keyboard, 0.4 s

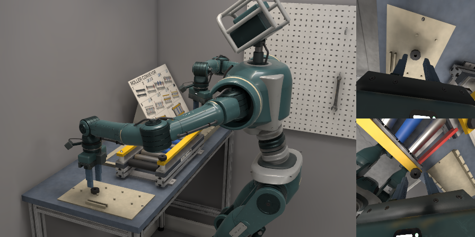R 101 625 1752, 0 100 0, -58 0 81, 42. L -290 730 1350, 1 100 0, 39 0 92, 42. Base. Camera 1586, 0 34 94, 100 -1 0

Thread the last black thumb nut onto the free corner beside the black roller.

L> f13
